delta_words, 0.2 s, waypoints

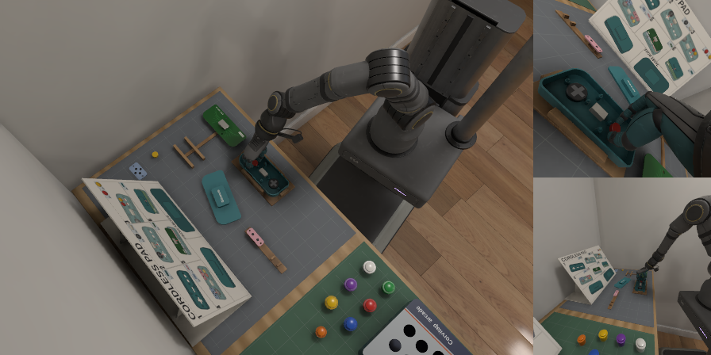R 0 1248 553, 0 100 0, -75 0 -66, 9, tips 14 23 104, 14 51 105, 6 38 53. Base. Camera 1275, 3 93 38, 100 -3 0

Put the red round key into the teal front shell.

R left 1 up 14 open 5t500496500i500504500m500500500 B500500500
